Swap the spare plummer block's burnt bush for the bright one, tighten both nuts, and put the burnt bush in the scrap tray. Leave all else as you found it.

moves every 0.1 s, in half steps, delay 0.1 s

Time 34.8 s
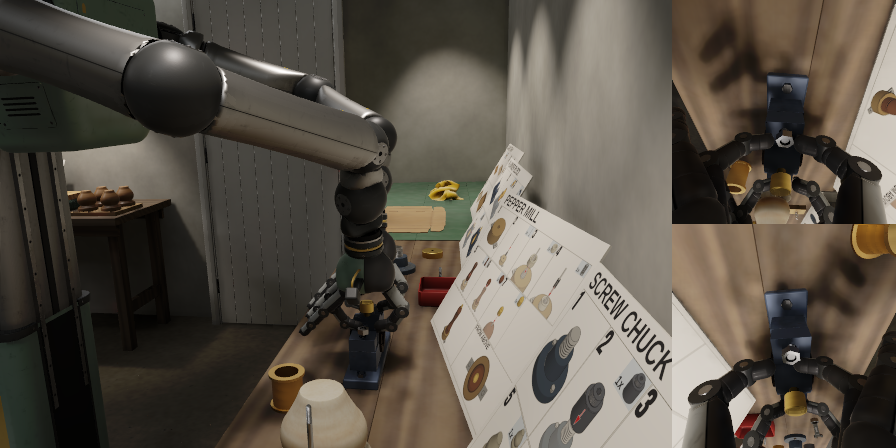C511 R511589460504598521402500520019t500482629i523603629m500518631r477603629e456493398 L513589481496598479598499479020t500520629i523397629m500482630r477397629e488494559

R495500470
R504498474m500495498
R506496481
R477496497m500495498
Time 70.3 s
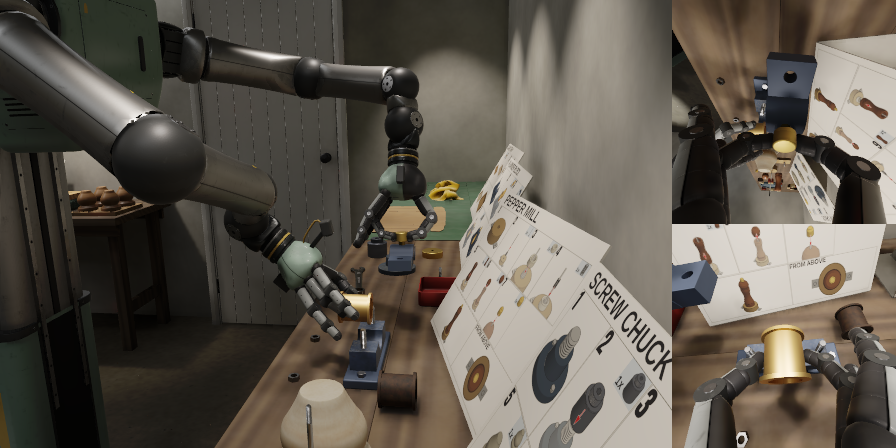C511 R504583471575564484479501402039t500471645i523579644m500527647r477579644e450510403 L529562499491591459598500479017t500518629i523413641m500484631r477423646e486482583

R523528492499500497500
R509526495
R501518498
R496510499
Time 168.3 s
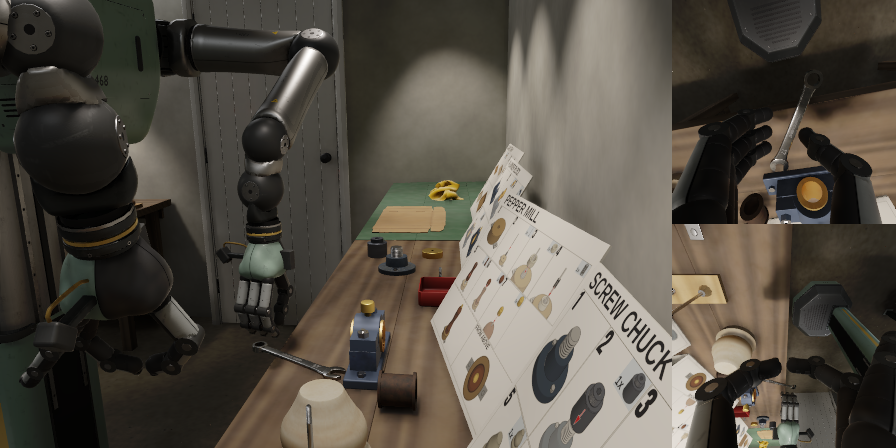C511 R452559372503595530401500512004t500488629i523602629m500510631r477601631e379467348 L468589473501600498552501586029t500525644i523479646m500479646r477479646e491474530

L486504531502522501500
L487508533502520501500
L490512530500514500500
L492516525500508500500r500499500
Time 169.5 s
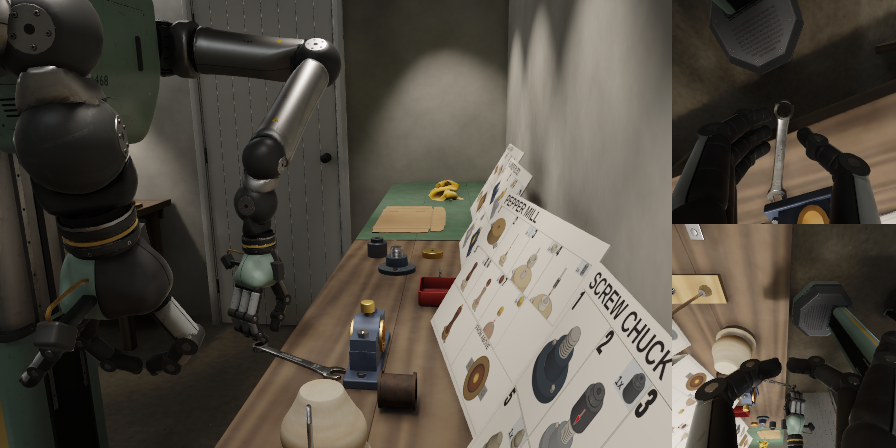C511 R452559372503595530401500512004t500488629i523602629m500510631r477601631e379467348 L464597485500600500566500575029t500524645i523478646m500478647r477477646e491478536

hold
L498512499500502500500
L497524497
L497524497e495532502
L498516499e496528509
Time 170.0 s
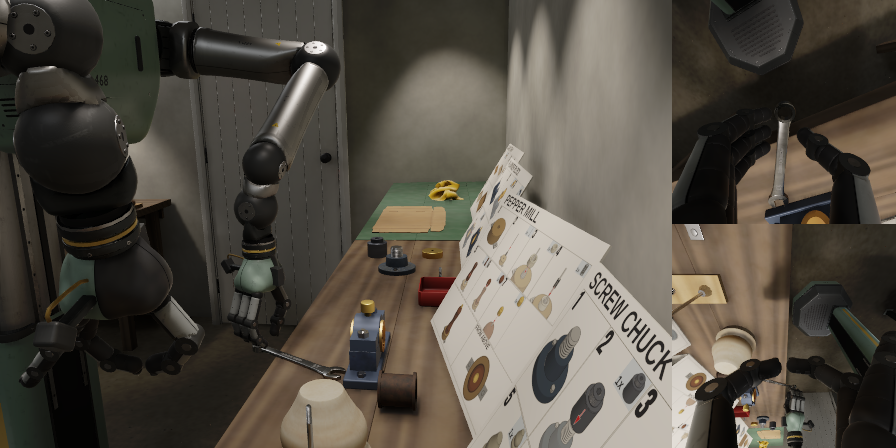C511 R452559372503595530401500512004t500488629i523602629m500510631r477601631e379467348 L464600484500600500566500575029t500524645i523478646m500478647r477477646e491480535

L497514501e498518506
L497512501e496514499
L499510502
L499510502
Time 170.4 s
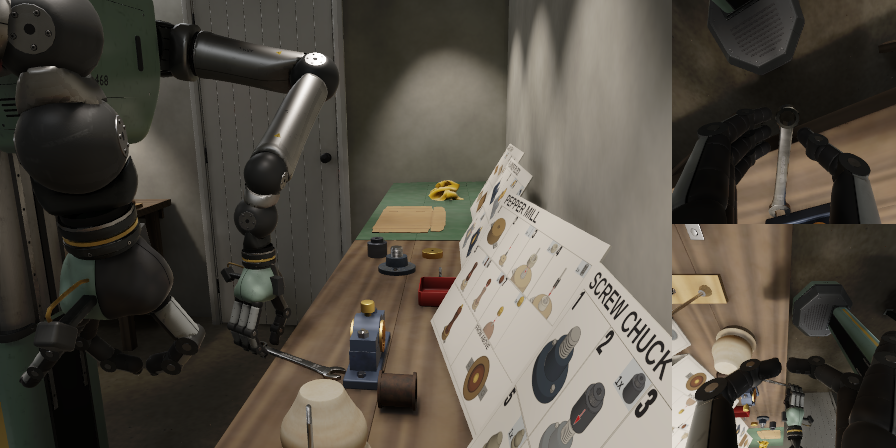C511 R452559372503595530401500512004t500488629i523602629m500510631r477601631e379467348 L464604484500600500566500575029t500524645i523478646m500478647r477477646e490486536

hold
L497502503
L499500502
hold
hold
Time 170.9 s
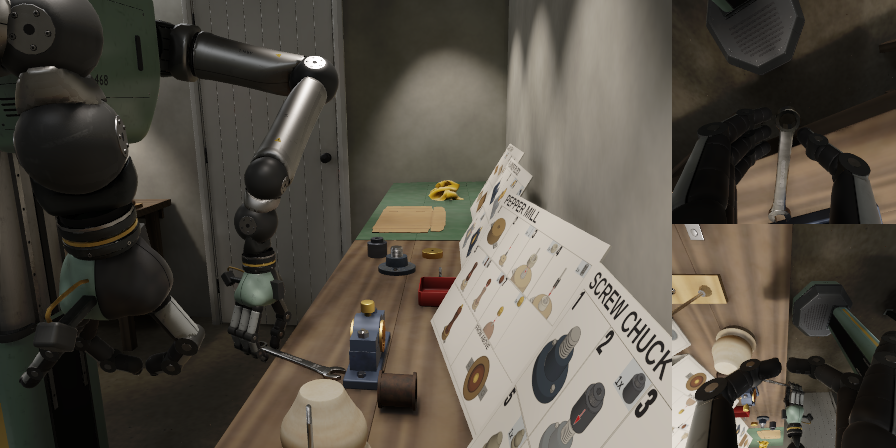C511 R452559372503595530401500512004t500488629i523602629m500510631r477601631e379467348 L464605484500600500566500575029t500524645i523478646m500478647r477477646e490487536

hold
Lt500497500i500502500m500503500r500503500
Lt500496500i500504500m500505500r500505500
hold
Lt500496500i500504500m500505500r500505500
Lt500496500i500504500m500505500r500505500
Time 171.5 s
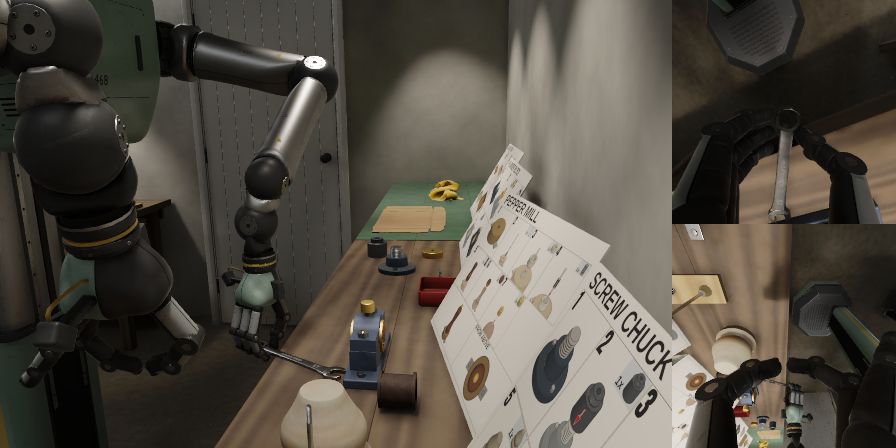C511 R452559372503595530401500512004t500488629i523602629m500510631r477601631e379467348 L464605484500600500566500575021t500521645i523482646m500483647r477482646e490487536

Lt500496500i500504500m500505500r500505500
Lt500501500i500499500m500505500r500505500
Lm500505500r500505500
Lm500500499r500505500
Lt500494499i500502500m500502499r500501499
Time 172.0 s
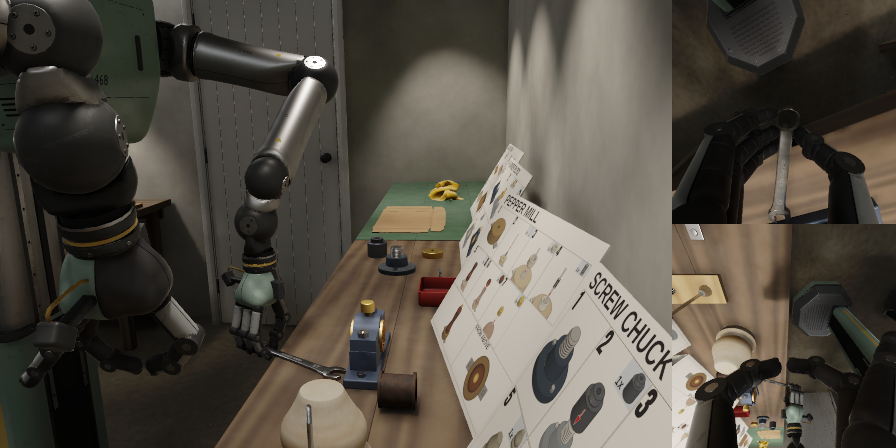C511 R452559372503595530401500512004t500488629i523602629m500510631r477601631e379467348 L464605484500600500566500575016t500520645i523482646m500487647r477487647e490487536

L499500504t500485495i500507498m500506498r500504498
Lt500477491i500511497m500511496r500509496
Lt500478490i500512496m500513495r500511495
Li500512496m500514494r500512495
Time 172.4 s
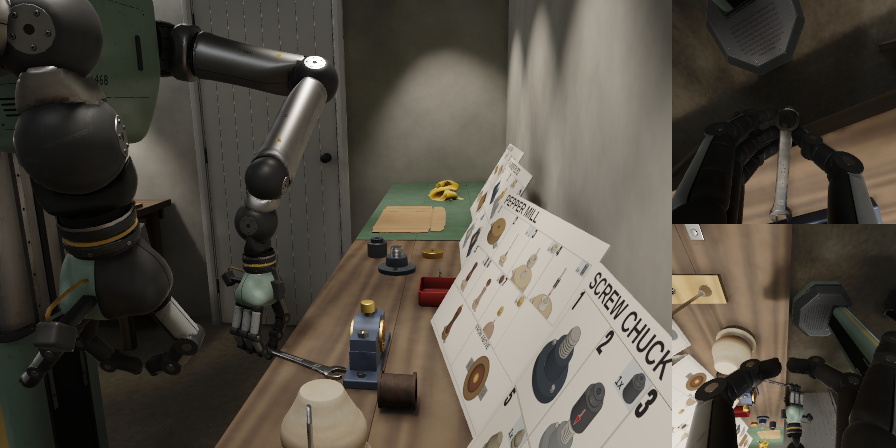C511 R452559372503595530401500512004t500488629i523602629m500510631r477601631e379467348 L464605484500600500566500575012t500517644i523483646m500488647r477488646e490487536

hold
Lm500509497
R499498502 Lt500485492i500506498m500508497
Lr500510496
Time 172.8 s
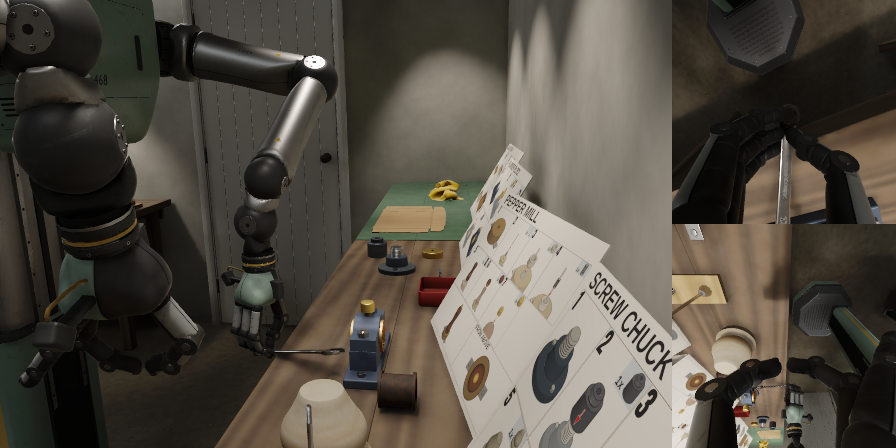C511 R452559372503595530401500512004t500488629i523602629m500510631r477601631e379467348 L464605484500600500566500575001t500511642i523490644m500493645r477491645e490487536

hold
L499500502
L499496502
L499494502
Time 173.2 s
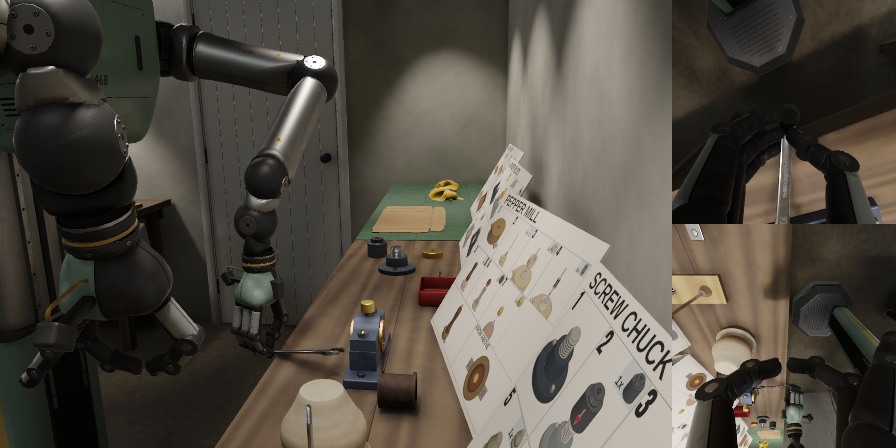C511 R452559372503595530401500512004t500488629i523602629m500510631r477601631e379467348 L464605484500600500566500575001t500511642i523490644m500493645r477491645e490486536

L499494502t500487494i500505498m500507497r500509497
L499492502t500491496i500502499m500505498r500507497
L499492502
L497496503t500491496i500504499m500505498r500506498
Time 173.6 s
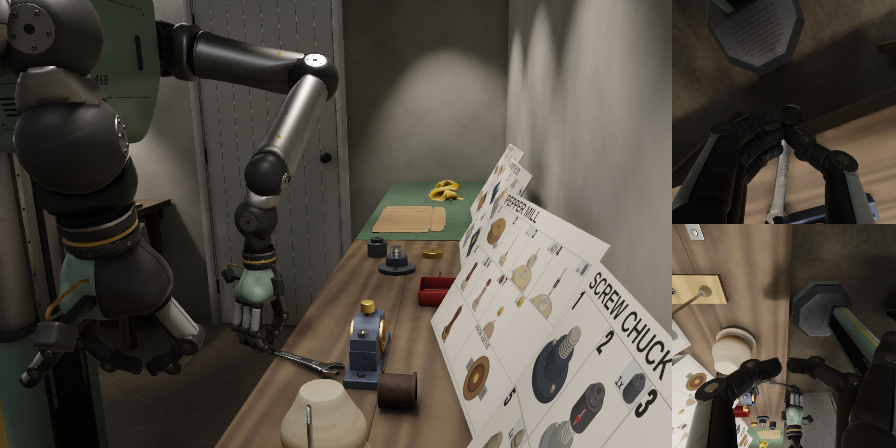C511 R452559372503595530401500512004t500488629i523602629m500510631r477601631e379467348 L464603484500600500566500575000t500508641i523491644m500494644r477495644e490486536

L497496503t500494498i500502500m500505499r500502500
Lt500499500i500499501m500502500r500498501
L499496502r500497502
Lt500498500i500499501m500504499r500499501
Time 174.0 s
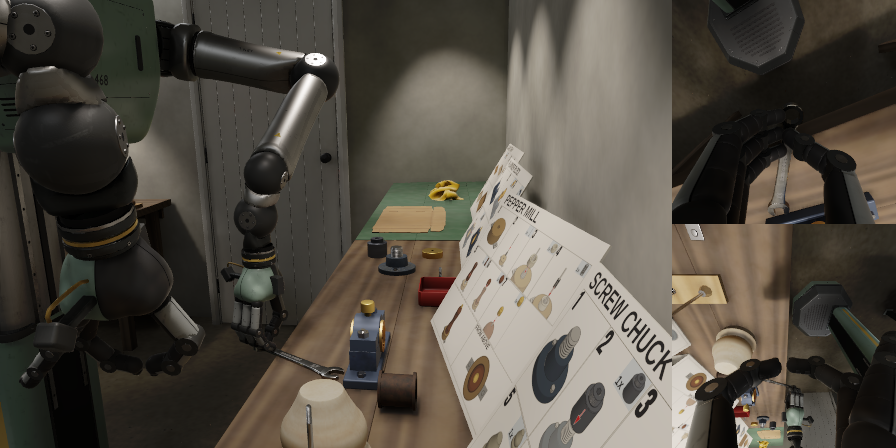C511 R452559372503595530401500512004t500488629i523602629m500510631r477601631e379467348 L464603484500600500566500575000t500507641i523492644m500493645r477497643e490485537

Lt500497499i500501500
Lt500494497i500503499m500506498r500503499
Lt500504503i500498502m500500501r500498502
Lt500502503i500500502m500502501r500499502
Lm500503501r500499502
Lt500498502i500503501
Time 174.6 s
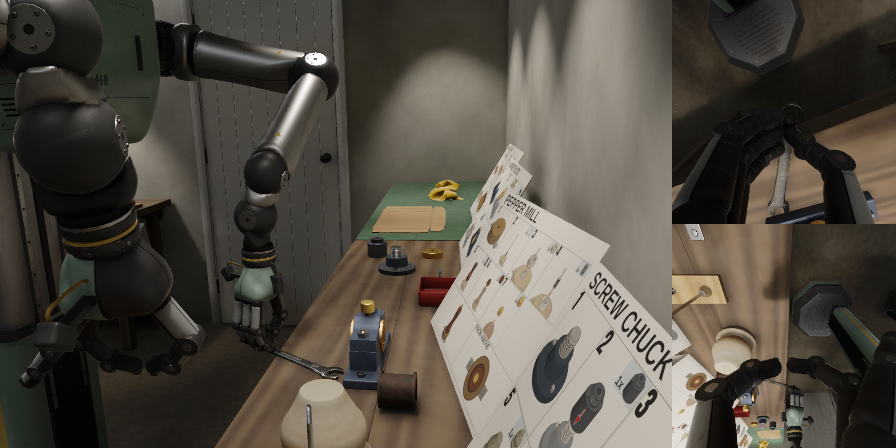C511 R452559372503595530401500512004t500488629i523602629m500510631r477601631e379467348 L464602484500600500566500575000t500510644i523491646m500494647r477495646e490485537

L499498504t500497501i500499501
L499494504t500498500i500499500
L499486504t500494497i500504498m500505497r500503499
L499478502t500493497i500505498m500506497r500504499
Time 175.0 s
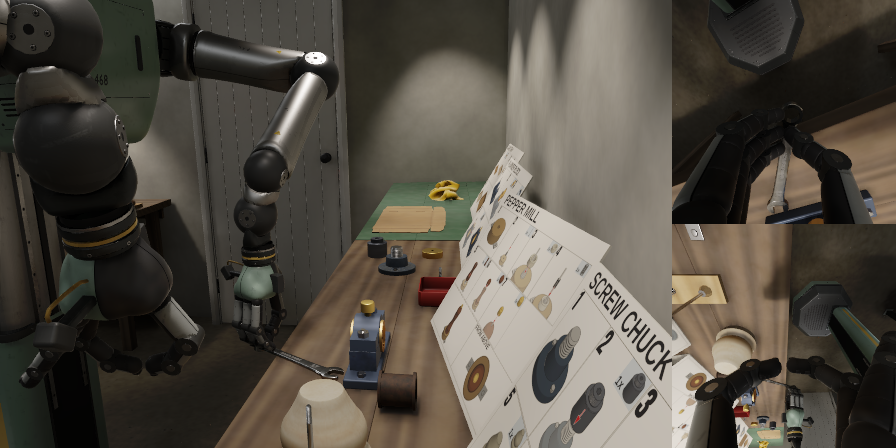C511 R452559372503595530401500512004t500488629i523602629m500510631r477601631e379467348 L464602484500600500566500575000t500508645i523491647m500494648r477496646e490485537

L499474502t500493497i500505499
L497466501t500493497i500503499m500507497r500503499
L497460501t500493496i500502499
L499474502t500492496i500502499m500508497r500502499
